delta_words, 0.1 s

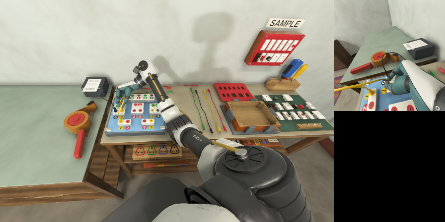R -208 482 434, -23 66 -71, -93 5 36, 0, tips 14 39 125, 16 56 126, 7 44 68, -10 41 60, -21 40 54. Base. Head -38 46. Camera 578, 4 77 64, 100 -5 0

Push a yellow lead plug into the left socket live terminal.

R down 5t501507498i501493498m500500500r500501499l500500500 B500500500
